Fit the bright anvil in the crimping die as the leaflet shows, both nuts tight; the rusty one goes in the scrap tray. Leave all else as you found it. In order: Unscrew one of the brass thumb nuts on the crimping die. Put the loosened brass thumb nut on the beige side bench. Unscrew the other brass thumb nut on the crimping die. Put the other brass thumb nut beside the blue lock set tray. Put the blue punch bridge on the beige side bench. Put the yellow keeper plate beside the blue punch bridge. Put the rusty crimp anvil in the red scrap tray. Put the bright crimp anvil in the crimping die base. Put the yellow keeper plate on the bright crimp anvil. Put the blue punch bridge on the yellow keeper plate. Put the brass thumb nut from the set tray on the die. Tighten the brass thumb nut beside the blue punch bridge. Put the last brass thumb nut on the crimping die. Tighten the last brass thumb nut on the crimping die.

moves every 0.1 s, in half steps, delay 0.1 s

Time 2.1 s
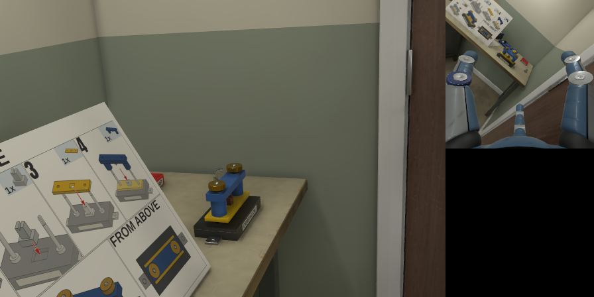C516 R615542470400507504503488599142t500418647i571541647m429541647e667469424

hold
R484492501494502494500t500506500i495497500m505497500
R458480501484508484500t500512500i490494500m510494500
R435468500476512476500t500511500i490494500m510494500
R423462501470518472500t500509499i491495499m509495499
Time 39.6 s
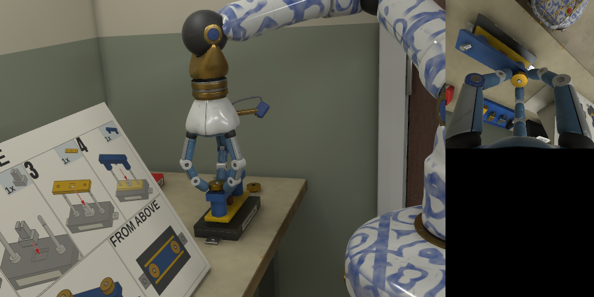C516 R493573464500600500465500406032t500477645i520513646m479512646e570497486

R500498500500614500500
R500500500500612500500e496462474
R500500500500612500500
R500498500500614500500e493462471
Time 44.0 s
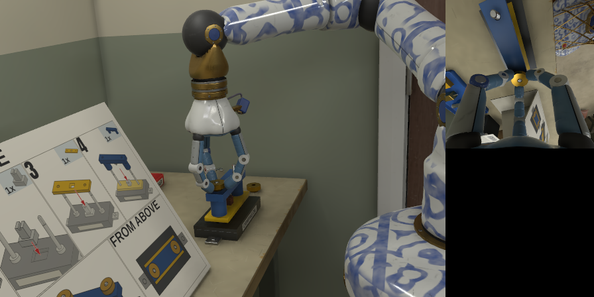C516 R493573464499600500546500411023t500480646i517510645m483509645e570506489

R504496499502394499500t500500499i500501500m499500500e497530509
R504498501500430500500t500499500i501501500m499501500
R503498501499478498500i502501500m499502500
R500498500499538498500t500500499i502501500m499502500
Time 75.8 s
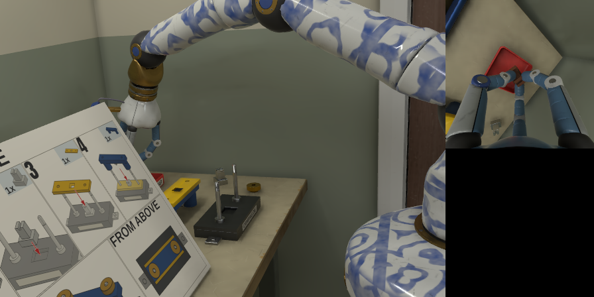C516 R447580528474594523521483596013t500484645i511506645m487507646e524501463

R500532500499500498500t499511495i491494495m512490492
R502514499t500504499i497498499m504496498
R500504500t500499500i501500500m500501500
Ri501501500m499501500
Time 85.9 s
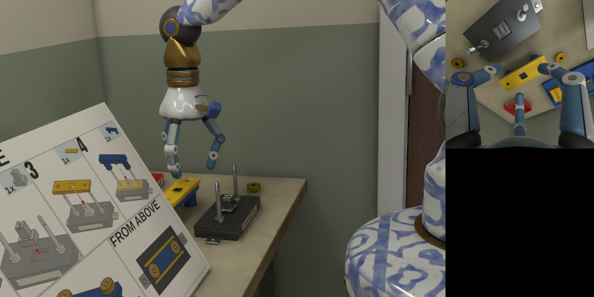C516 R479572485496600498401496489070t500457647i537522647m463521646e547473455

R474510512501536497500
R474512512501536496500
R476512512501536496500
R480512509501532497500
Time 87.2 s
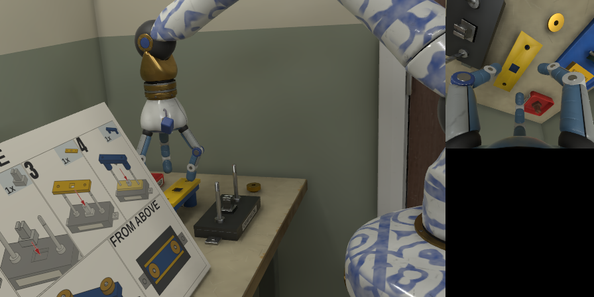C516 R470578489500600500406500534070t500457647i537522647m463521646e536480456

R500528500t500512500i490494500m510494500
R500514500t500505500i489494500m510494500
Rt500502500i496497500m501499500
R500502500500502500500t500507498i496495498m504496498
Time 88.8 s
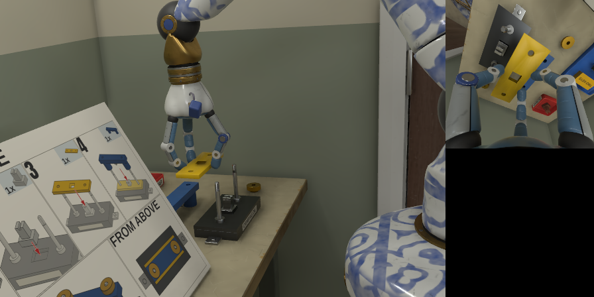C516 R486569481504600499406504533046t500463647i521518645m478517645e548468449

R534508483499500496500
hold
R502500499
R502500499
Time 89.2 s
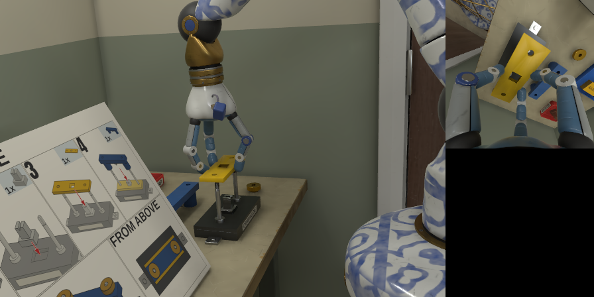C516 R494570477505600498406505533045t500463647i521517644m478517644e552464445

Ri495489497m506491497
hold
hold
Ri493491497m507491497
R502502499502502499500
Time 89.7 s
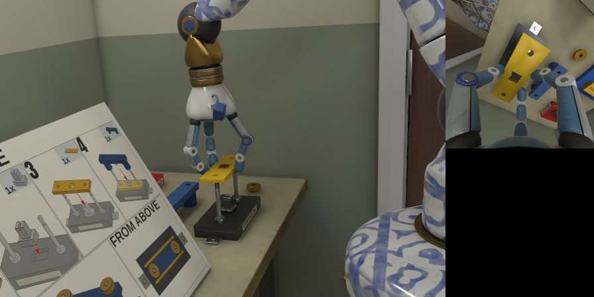C516 R494570477505600498406506533045t500463647i521517644m479517644e552465445

R506506498504502499500
R506508498
R502506499
R500506500
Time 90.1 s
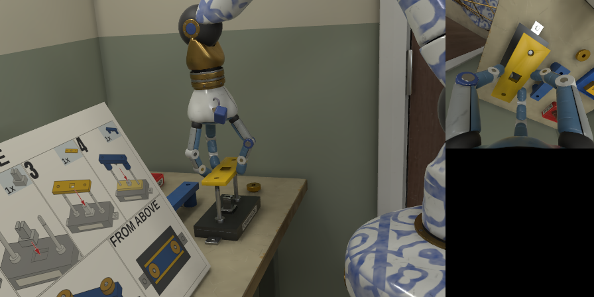C516 R495571476506600500406506534045t500463647i521517645m479517645e552464445

R500506500
R500506500
R500504500
R500502500
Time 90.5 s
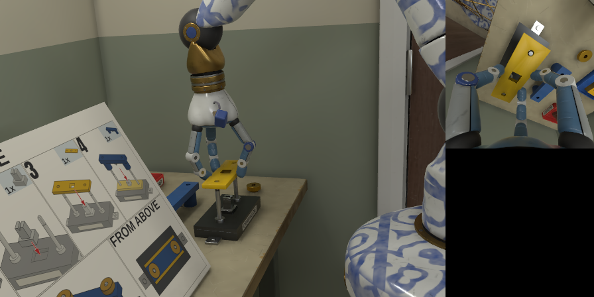C516 R495573476506600500406506534045t500463647i521517645m479517645e552465445

hold
hold
hold
R500506500
R500512500
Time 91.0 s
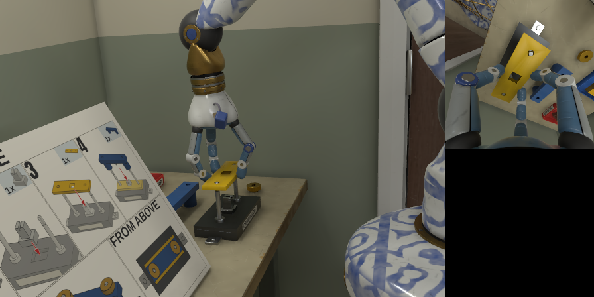C516 R495573476506600500406506534045t500463647i521517645m479517645e551465445

R500514500
R500512500
R500508500
hold
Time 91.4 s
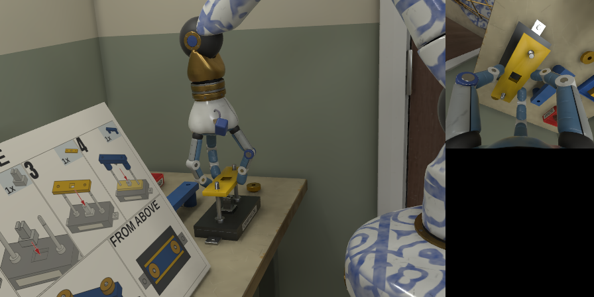C516 R495576476506600500406506534045t500463647i521517645m479517645e550466446

hold
hold
R500518500
R500534500
R500534500
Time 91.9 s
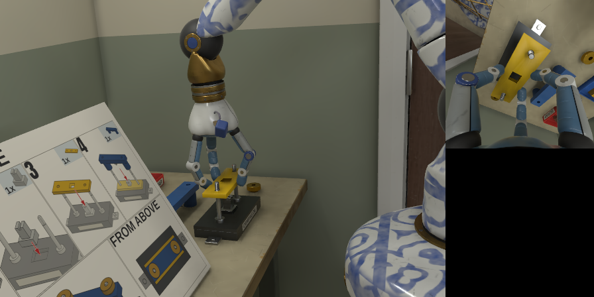C516 R495578476506600500406506534045t500463647i521517645m479517645e550467447

R500522500
R502522499500502500500
R500526500t500511497i495493497m505493497
R500524500500500500500t500504499i498497499m502498499
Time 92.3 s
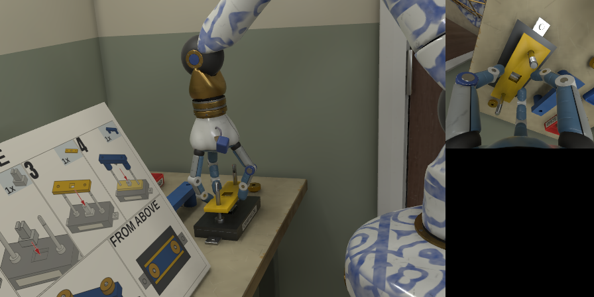C516 R495584476506600500406506534045t500463647i521517645m479517645e547469449

R500518500500498500500t500499500i501500500m499500500
Rt500499500i501501500m499501500
Rt500499500i502501500m498501500
Rt500499500i503501500m497501500
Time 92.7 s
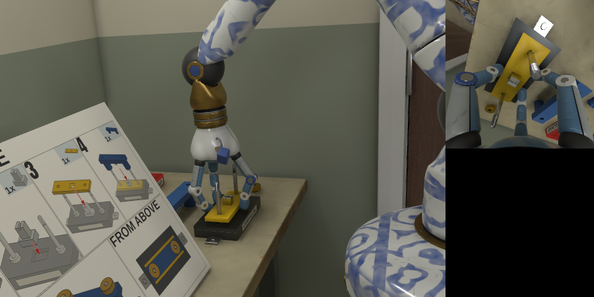C516 R495588476506600499406506534048t500460647i521518645m478518645e545471451

R500500500500502500500t500495500i508503501m492503501
Rt500493499i512504501m488503501
Rt500496499i511502501m489502501
Rt500501500i508501501
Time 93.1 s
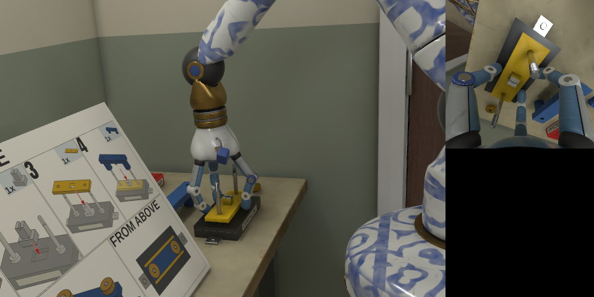C516 R495588476506600499406506535061t500456647i528521645m471521645e545471451

R500482500m496501501
R498456501t500501500i501499501m499499501
R478444511501500502500t500505500i497497501m503497501
R450450526499500504500t500505500i496497500
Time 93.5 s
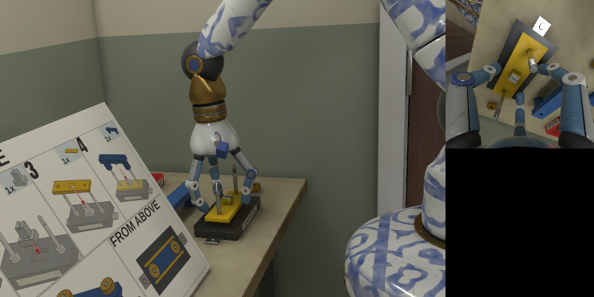C516 R495584477506600500406506535069t500456647i536522646m464522646e547469449

R424472539499498504500t500505500i496497500m504498500
R415492543500498506500t500505500i497498500m503498500
R420508540t500504499i495497499m505497499
R433514534502500506500t500501500i499500500m501500500
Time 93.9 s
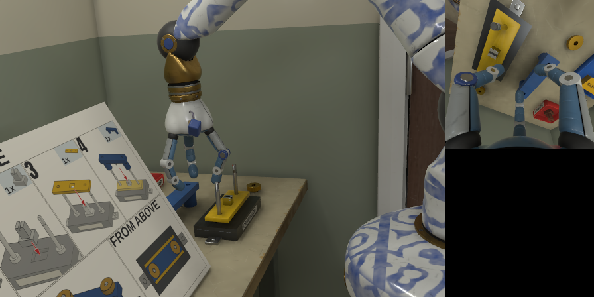C516 R481577484503600499406503534058t500462647i532518647m468518647e542474452

R459514521t500501500
R484506509501500504500i501501500m499501500
hold
R500500500
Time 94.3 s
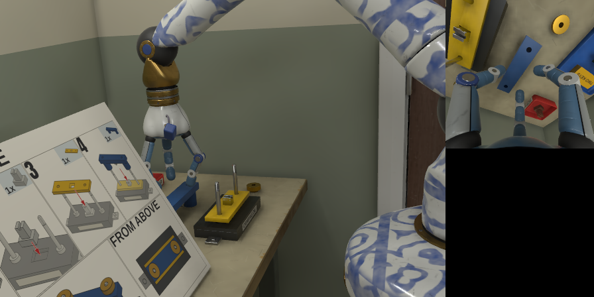C516 R472580489501600500406501534055t500464646i530518647m469518647e536480456

hold
hold
R502520499
R502538499500498500500t500502500i498499500m502499500
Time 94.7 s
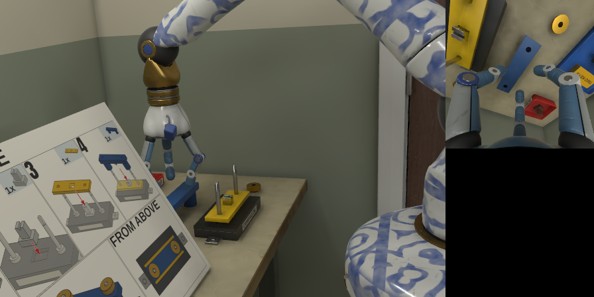C516 R471580489500600500406500534055t500465646i530518646m469518646e536480456

R501540502t500508500i493496500m507496500
R501528502500498500500t500512500i490494500m510494500
R500514500t500509500i490494500m510494500
Rt500501500i498498500m502498500
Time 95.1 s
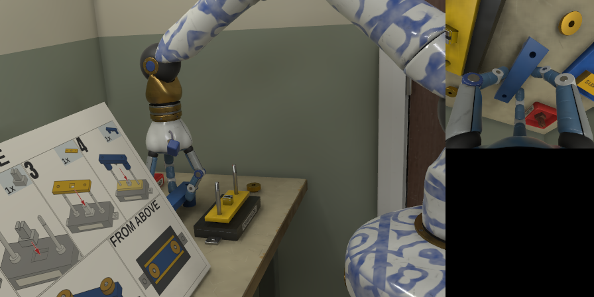C516 R472587489500600500405501533041t500471647i524515647m476515647e535483457

R500502500501502502500t500506497i496495497m504496497
Rt500512495i491491494m509492494
Rt500515494i487490493m513490493
Ri489490494m511490494
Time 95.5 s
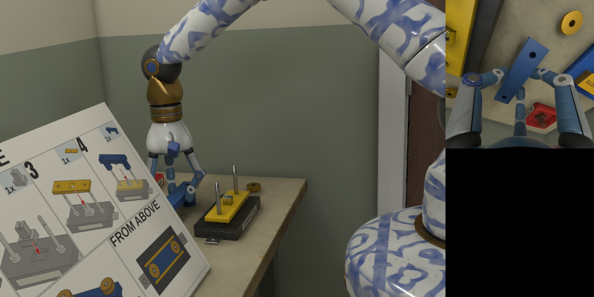C516 R472588489500600500406500533037t500471647i521514645m479514645e535483457

R499494498i492490496m507490496
R503472497499500498500i495490497
R509446495m505490497
R526428488499500496500i496489496m504489497e531464484
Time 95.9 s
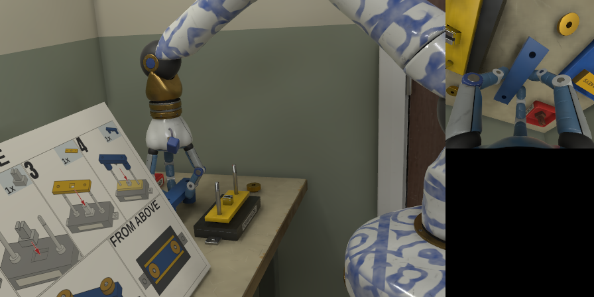C516 R472584488501600500406501534033t500471647i518514645m482513644e535482457

R540420479498500494500e541454479
R550422474498500492500
R557430469498500492500
R564440465498500492500i497489497m503489497
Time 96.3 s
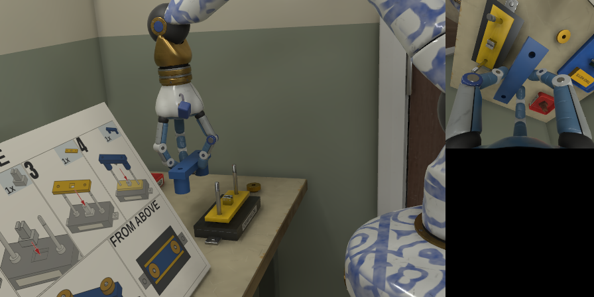C516 R481568484504600499406504534033t500470647i518513644m482513645e543473452

R567452466
R558478471
R541504479497500497500i498489497m502489497
R522510489
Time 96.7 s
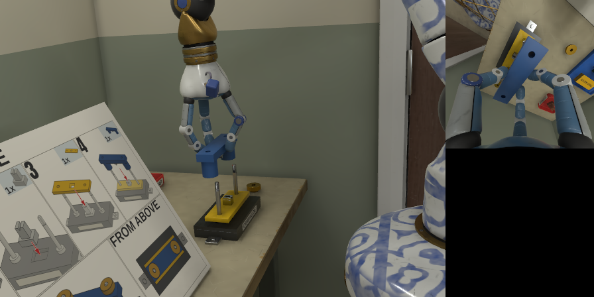C516 R494561477506600498406506534034t500470647i518512644m481512645e554463443

R507504496
Rt500516494i499489497m501489497
hold
hold
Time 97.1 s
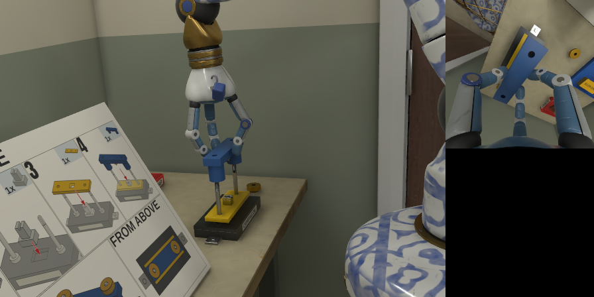C516 R495562476507600497406507533034t500469647i518512644m481512645e555462442

R500500500
R499506503
R499508503
R501508502500502500500
R500506500
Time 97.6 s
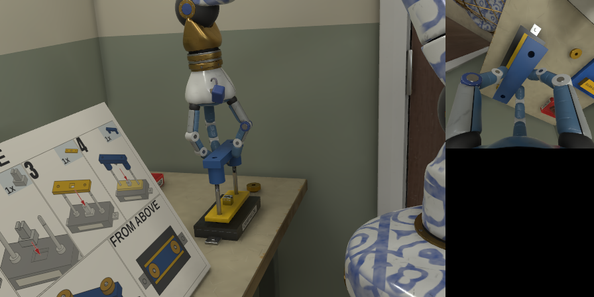C516 R495564477507600497406508533034t500469647i518512644m481511644e554463443

R500504500
R500504500
R502504499
R500504500
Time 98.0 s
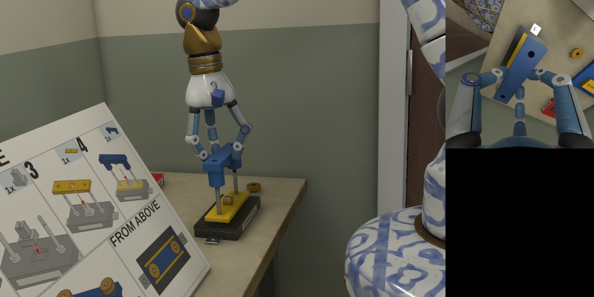C516 R495565477507600497406508534034t500469647i518511644m481511644e553463444

hold
hold
hold
R502522499t500517493i500490498m501490498
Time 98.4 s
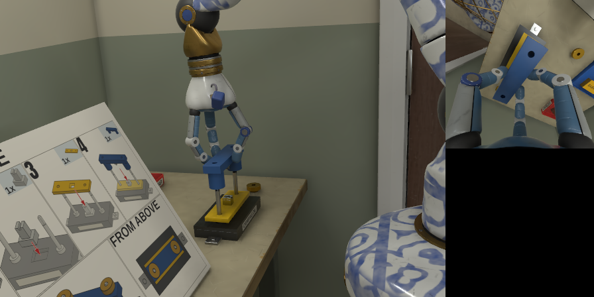C516 R495566477507600497406508534034t500469647i518511644m481511644e553464444

R502546499
R500554500
R500550500t500513496i500493499m501493499
R502536499500498500500t500505499i500497500m500497500
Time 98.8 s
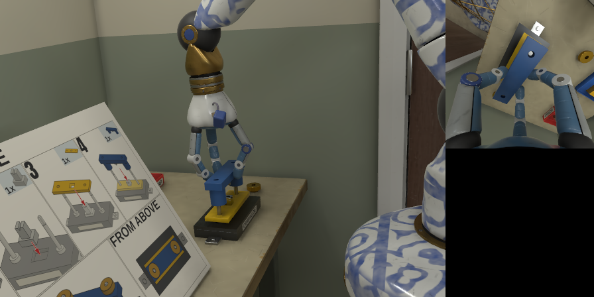C516 R495575477507600497406508534034t500469647i519512644m481511645e551466446

R502520499t500499500i501500500m499500500
Rt500499500i501500500m499500500
R500502500502502499500t500499500i502501500m498501500
Rt500498500i503501500m497501500
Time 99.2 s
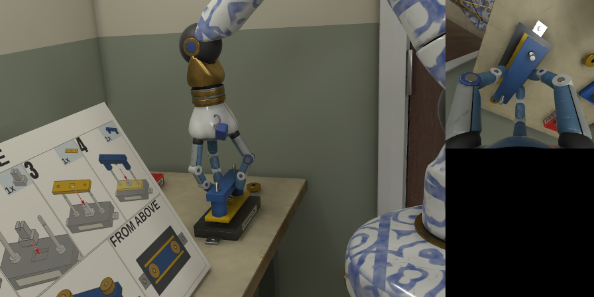C516 R495579477507600497406508533037t500467647i519513645m481512645e549467448

Rt500495499i508503500m492504500
R500500500i509504501m490505501
Rt500499500i508504502
R500496500t500502500
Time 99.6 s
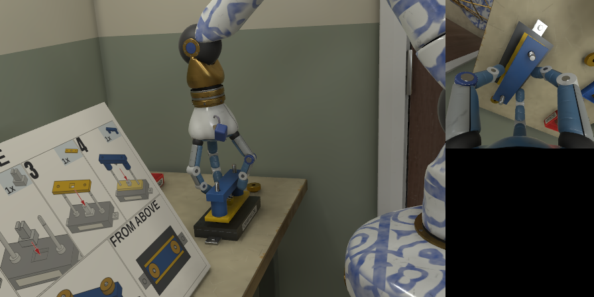C516 R495579477507600498406508534051t500462646i527516645m473516645e549467448

R500472500i503501501m498501501
R495446497t500502500i498498500m501499501
R467442489498498501500t500505500i496497500m503498501
R440456481498488501500m504497500
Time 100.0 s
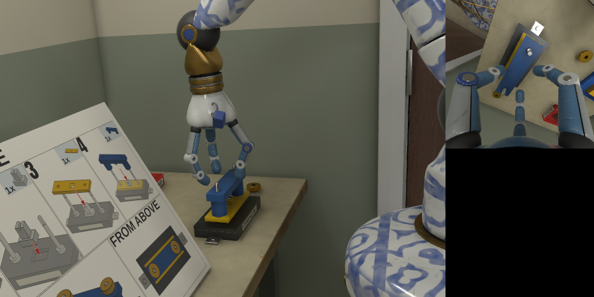C516 R494572476507600498406507534053t500465646i529517646m470517647e550466446

R426484479499458503500t500505500m504497500
R428508477497426505500t500502499i497498499m504498499
R433522479495410506500t500507498i491495497m509495497
R433526479496406508500t500501500i498499500m502499500
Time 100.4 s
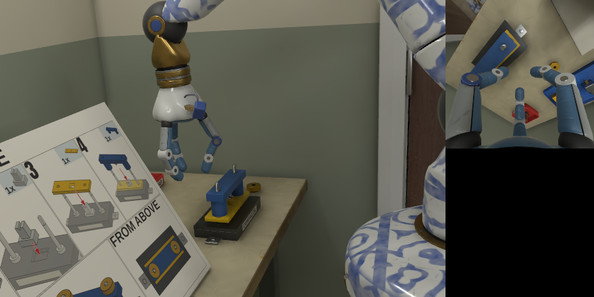C516 R479569472506600498400506497042t500470646i525514646m475514646e545469447

R433532479498404507500t500505499i494497498m506496498
R435534479498406507500t500498502i504503502m496502502e465546530
R439540479500406506500t500498501m496502501e465550530
R445544484500408508500
